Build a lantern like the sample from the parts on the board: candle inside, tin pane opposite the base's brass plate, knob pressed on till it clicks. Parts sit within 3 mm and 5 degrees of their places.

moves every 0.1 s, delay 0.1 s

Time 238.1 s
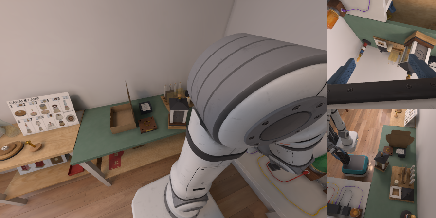C542 R595614331509560579413543477110e520517274

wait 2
R498499503499498499500
R495499506498495498500
R492498510498491496500
R490497514497488495500
R487496517496484494500
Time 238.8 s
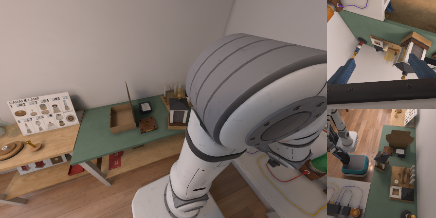C542 R593614333505562578416545470110e520517274

R484496520495481492500
R480495522494478490500
R477494524494475488500
R475493525494473487500
R473493525494471486500
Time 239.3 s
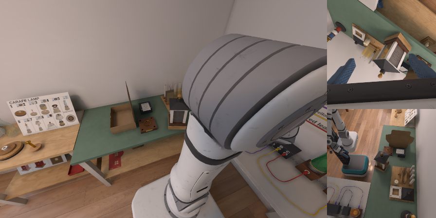C542 R583611345488571570444553436110e519517274

R472491526494469485500
R470490526494467484500
R469489525495467483500
R469488524496467482500
R469486524497466481500
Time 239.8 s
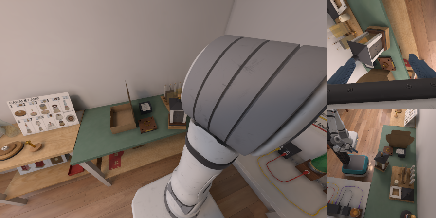C542 R568606358476583551503553415110e519517273

R469484524497466481500
R469483523498467481500
R470481522499469481500
R470480521500470482500
R471480521501472482500
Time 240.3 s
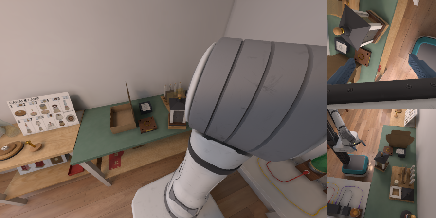C542 R554599369481592535560539430110e519517272

R471480520502474483500
R472479518503476484500
R474479516503478486500
R476480514503480487500
R479482513502483489500
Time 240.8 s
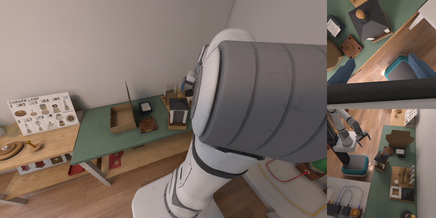C542 R540588378495595532593517466110e520517271

R481484511502486490500
R484487509503489492500
R488490506503492495500
R492493503502495497500
R496496502500497498500
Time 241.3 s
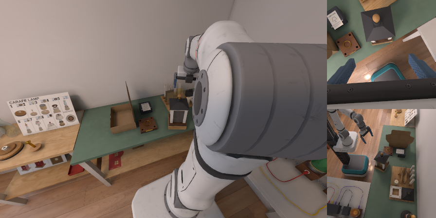C542 R531581383502594535599502489110e520517270

hold
hold
hold
B500500498
B500500491
B500500479
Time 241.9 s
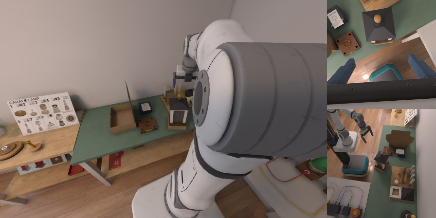C542 R529580384503593535600500492110e520517270

R501500500 B500500464
B500500449
R501500500 B500500434
R501500500 B500500421
R501500500 B501499409
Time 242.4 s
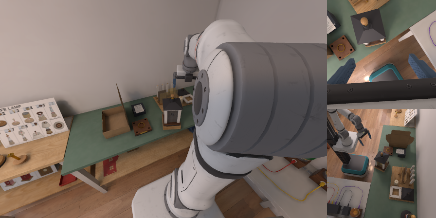C542 R530580384503593535600500492110e520517270

B500500398
R501499499 B501499389
R501500500 B501499381
R502501502500501500500 B500500378
B498500377
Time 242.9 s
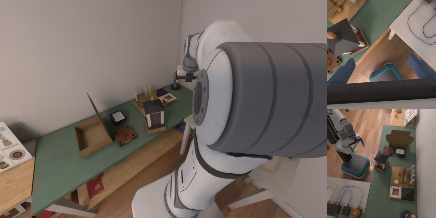C542 R530580384503594535600500492110e520517270

B502496384
B501497389
B496502399
R496495492 B498498410
B500494424
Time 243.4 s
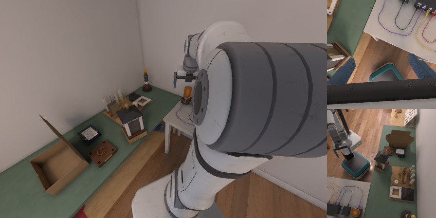C542 R531579384504593536600500491110e521517272

B499497433
R496498495 B498497445
R498498496501499500500 B500494460
B500495472
B506495483
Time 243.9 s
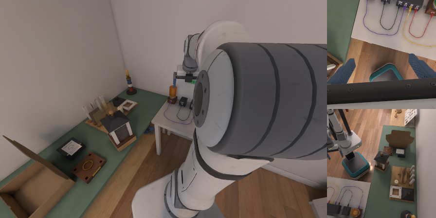C542 R530580384503593536600500492110e520517269

R498498497 B517495490
R499501504 B529495498
B539498510
B543499514
R500500500 B542500515
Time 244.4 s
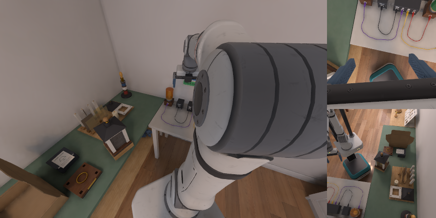C542 R529580384503593536600500492110e520517270

B536500515
B525500515
B513500516
B507500520
B508501528
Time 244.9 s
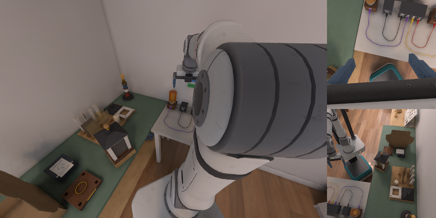C542 R530580384503593536600500492110e520517270

R498500501 B513501540
B519502554
B524502571
B528503587
R498501501 B531504601
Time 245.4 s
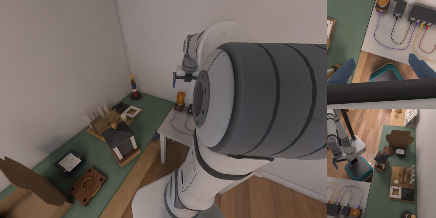C542 R529580384503593536600500492110e521517269

B535505613
B538507621
R498500500 B539507625
R500500500500499500500 B539508626
B539511622
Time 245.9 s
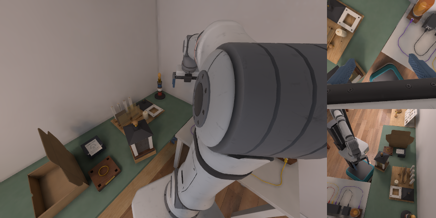C542 R529580384503593536600500492110e521517268

B536510615
B532510606
B531514587
R498500499 B528517568
R497501501 B520513551
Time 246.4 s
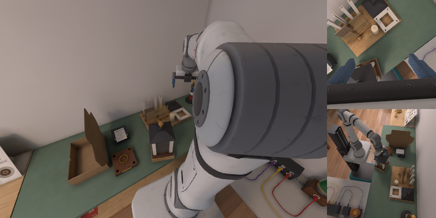C542 R529580384503593536600500493110e522517269

R508498497500501501500 B514514532
B509518511
R498501501 B502517503
hold
hold
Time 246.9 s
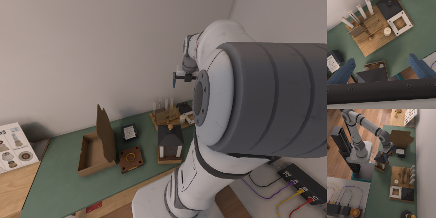C542 R529580384503594535600500492110e520517270

hold
hold
hold
hold
hold
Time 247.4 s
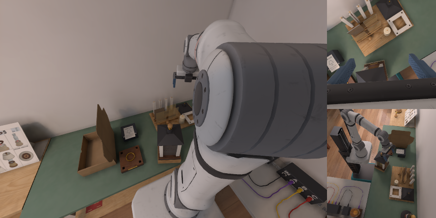C542 R529580384503593536600500492110e520517270

hold
hold
hold
R502505505499499500500 B500500500
R504511510498498500468
R506526517497496500500
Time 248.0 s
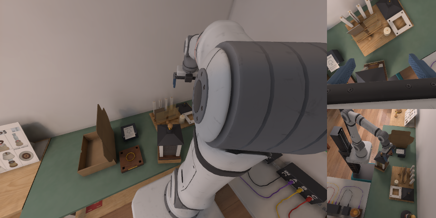C542 R530581385502594535600500493110e520517271

R507539520496495500500
R507549521496495500500
R507551521496496500500
R507552520496496500500
R507551520496496500500
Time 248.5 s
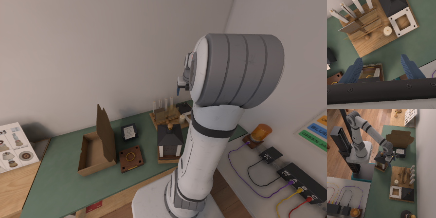C542 R533603395500596528600500500078e522518288

R507552519496495500500
R507551519497495500500
R507552519497496499500
R507552520497496499500
R507552520496496499500
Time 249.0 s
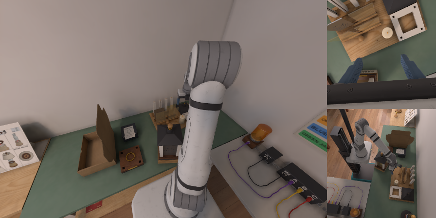C542 R537627404498598522600500508078e526524310

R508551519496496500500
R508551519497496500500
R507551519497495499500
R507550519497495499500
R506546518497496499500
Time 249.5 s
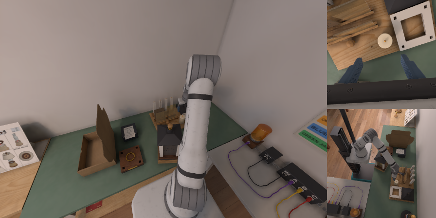C542 R541656415498599514599500517078e530537333

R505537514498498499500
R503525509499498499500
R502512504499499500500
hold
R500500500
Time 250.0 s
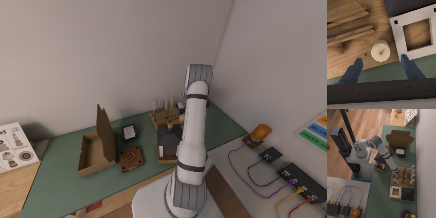C542 R543670420498599511598500520078e532548346

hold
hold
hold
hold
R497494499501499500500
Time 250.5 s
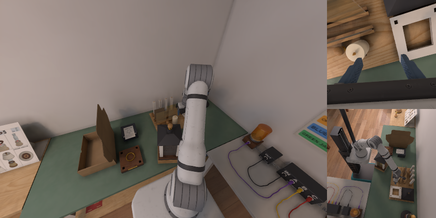C542 R542670420498599511598500520078e532549346

R494490498502498500500
R486491496504497501500
R480498494505496501500
R474505493507495502500
R472509492507494502500
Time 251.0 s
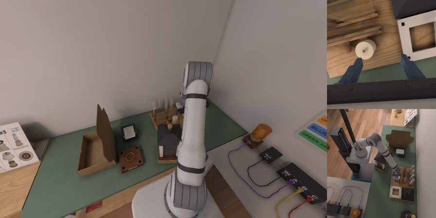C542 R536668418496599516597499525078e530545343

R477508493506495502500
R483506495504496501500
R491503497503498501500
hold
hold
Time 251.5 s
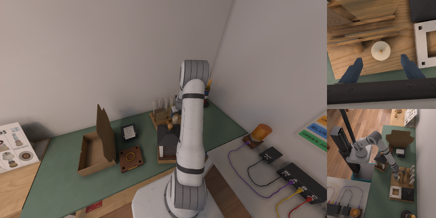C542 R527671416493597525595499531078e526543341

hold
R499507502499500500500
R498515504
R497523506
R498525507500501500500
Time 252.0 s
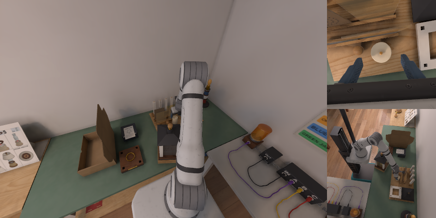C542 R527675417492597524595500531078e526545343

R498527507
R498526506
R498521505
R499515504
R499511503
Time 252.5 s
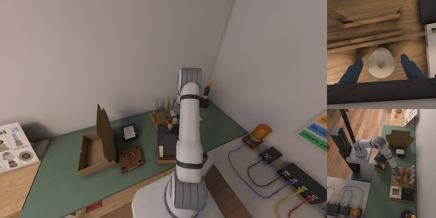C542 R526687420493597524595500530078e526554351

R499510502
hold
hold
hold
R500500500500500500460
R500500500500500500460
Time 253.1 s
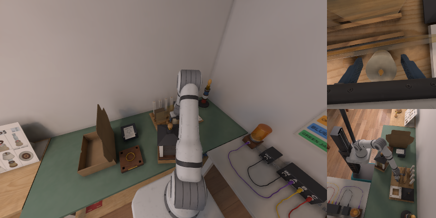C542 R525691421493597524595500530078e526557354

R500500500500500500460
R500500500500500500460
R500500500500500500460
R500500500500500500460
R500500500500500500460
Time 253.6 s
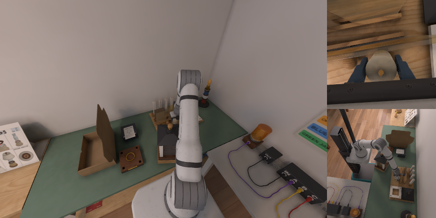C542 R525691421493597524595500530050e526557354

R500500500500500500490
R500500500500500500490
R500500500500500500490
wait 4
R500492500
R500483499
R500470499
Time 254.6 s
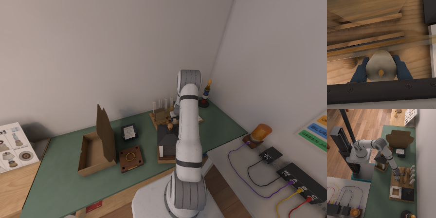C542 R525690421493597524595500530048e526556353

R499461498
R497451496
R494445493500499500500
R490443491
R487444488
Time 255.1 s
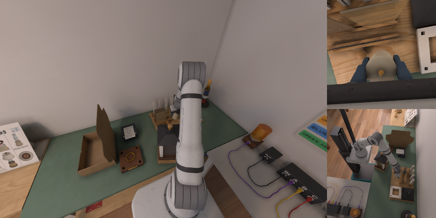C542 R524672420493597524595500530048e524544342

R483447483
R479450479
R475455475499499500500
R471459471
R468465467499499500500
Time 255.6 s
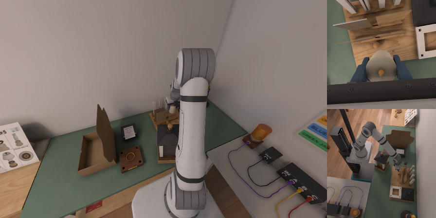C542 R516645412493597524595499531048e520529322

R465471464498499500500
R462478462497499500500
R461482461496499500500
R460487459496498499500
R459491458496498499500
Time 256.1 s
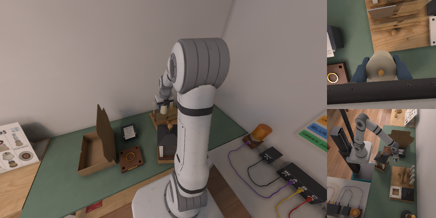C542 R497629392493598521595500533048e515521302

R458496458497499499500
R459499458498499499500
R459502458
R458505459499499500500
R458510460500498500500
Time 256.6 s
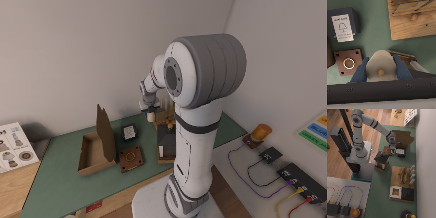C542 R478626373495598517594499535048e513519290

R459514461501498500500
R461520462502499501500
R462525464502499502500
R464532467503499503500
R467538470503499503500
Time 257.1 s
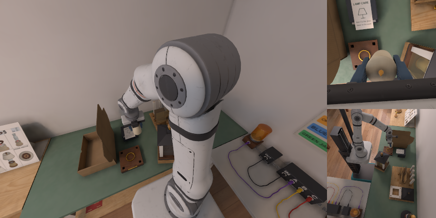C542 R456634351495598520593498536048e509519286

R472545474502499503500
R477550479501499503500
R483554484
R488554488
R493545493
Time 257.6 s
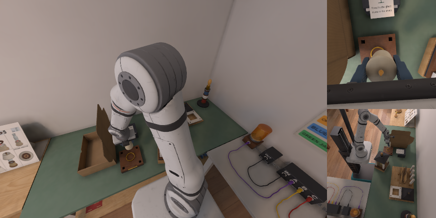C542 R443657339491597523593500538048e492524294

R496533496
R499525498
R499523498
R499523499
R499520499
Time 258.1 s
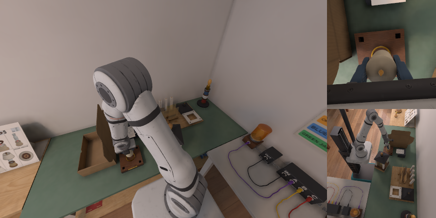C542 R441673337490597523593500538048e477532303

R500512499
hold
hold
hold
R499504501501499500500
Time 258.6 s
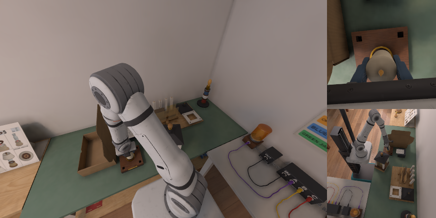C542 R440680337490597523593500538048e472535306

R499508502502499500500
R498509501
R498507501501500501500
R499506500
R500506500
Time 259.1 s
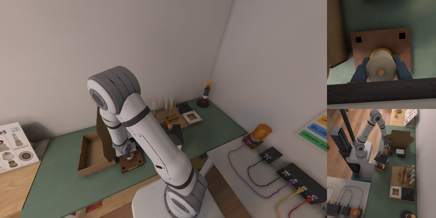C542 R440684337490596525592500539048e469538307

R500505500
R500506501
hold
hold
hold
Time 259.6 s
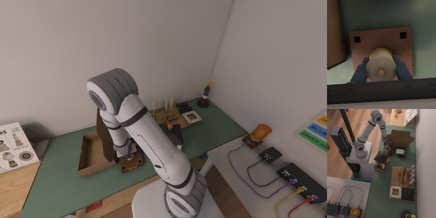C542 R440686337489596524592501539048e467540309

R503502505
R506502509
R508501514
R511502518
R511501518
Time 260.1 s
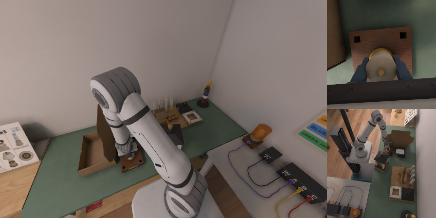C542 R441686339488597522592503539048e469539311

R510501516
R510501516
R510501515
R508501512
R506502509
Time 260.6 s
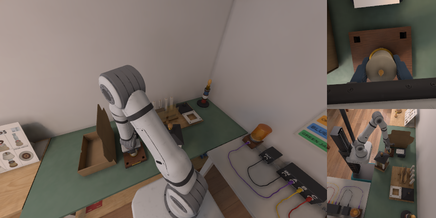C542 R445686345488597523592502539048e472539315

hold
hold
hold
R503502505503500498530
hold
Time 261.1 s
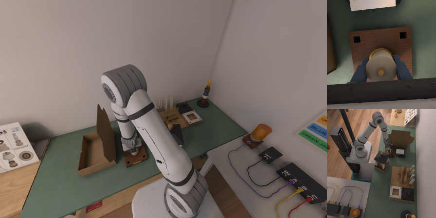C542 R446686346488597523592502539048e473539316

hold
hold
hold
hold
R500500500500500500500
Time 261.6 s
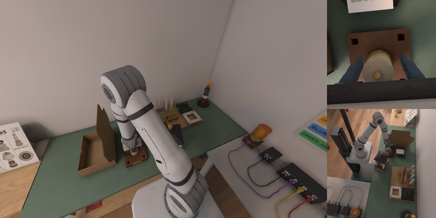C542 R447686347490596525592500539078e472540316

hold
R500495499
R501488497
R502483496
R502484496
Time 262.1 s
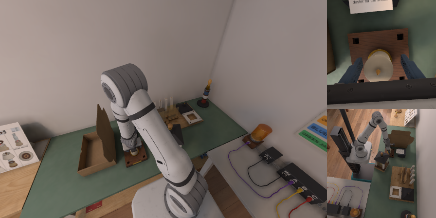C542 R447684347490596525592500539078e473538314

R502486496
R502487496
R502486496
R502484496
R502483496
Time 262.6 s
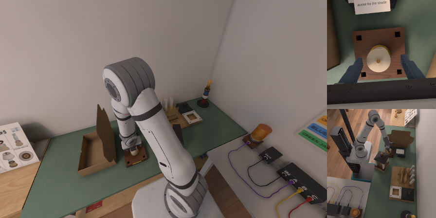C542 R448676345490596525592500539078e479533308

R502483496
R503482502500503500500
R505480513499507500500
R508481526498511500500
R510483537498516500500
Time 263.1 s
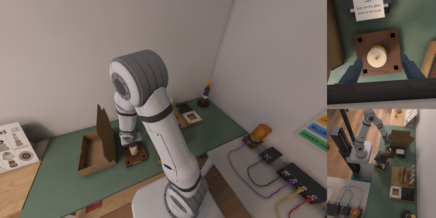C542 R449666347491596525594500533078e487528303

R512486543498519499468
R513488546499520499500
R513489546499520499500
R513491546499520500500
R513491546499520500500
